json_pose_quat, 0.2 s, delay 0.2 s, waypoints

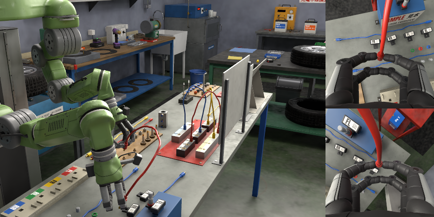R 584 -188 172, 13 10 -99, 59 -81 0, 9, tips 19 -13 131, 18 12 131, -18 6 129, -18 -4 130. L 419 94 180, 41 -10 -91, -23 -97 0, 9, tips 17 13 131, 18 -12 131, -18 -5 129, -18 5 129. Base. Camera 1041 -819 720, -43 84 -34, 89 46 1
{"right": {"position": [0.584, -0.188, 0.172], "rotation": [0.028, -0.948, -0.306, -0.078], "gripper": 0.009, "thumb": [0.019, -0.013, 0.131], "index": [0.018, 0.012, 0.131], "middle": [-0.018, 0.006, 0.129], "ring": [-0.018, -0.004, 0.130]}, "left": {"position": [0.419, 0.094, 0.180], "rotation": [0.024, 0.970, -0.113, 0.216], "gripper": 0.009, "thumb": [0.017, 0.013, 0.131], "index": [0.018, -0.012, 0.131], "middle": [-0.018, -0.005, 0.129], "ring": [-0.018, 0.005, 0.129]}, "base": [0.000, 0.000, 0.000]}

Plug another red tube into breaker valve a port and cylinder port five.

{"right": {"position": [0.587, -0.193, 0.174], "rotation": [0.024, -0.949, -0.304, -0.079], "gripper": 0.000, "thumb": [0.019, 0.006, 0.117], "index": [0.017, -0.018, 0.105], "middle": [-0.018, -0.020, 0.107], "ring": [-0.018, 0.022, 0.107]}, "left": {"position": [0.413, 0.086, 0.177], "rotation": [0.026, 0.970, -0.095, 0.223], "gripper": 0.000, "thumb": [0.019, -0.002, 0.121], "index": [0.019, 0.012, 0.113], "middle": [-0.018, 0.015, 0.114], "ring": [-0.018, -0.015, 0.113]}, "base": [0.000, -0.001, 0.000]}
